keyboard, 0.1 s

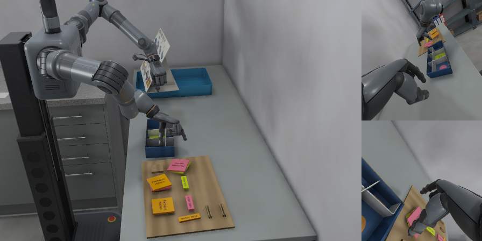R -55 806 1325, 15 93 -33, 99 -12 9, 62, tips 17 -7 124, 28 99 125, 6 44 75, -13 40 66. L -138 737 1737, 4 100 -7, -46 9 88, 10, tips 17 -28 124, 25 -65 125, 6 -44 75, -13 -40 67. Base. Camera 909, -1 47 88, 100 3 0

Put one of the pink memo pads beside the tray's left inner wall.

R> d6 f2 s10 k2 e6 l1 x1
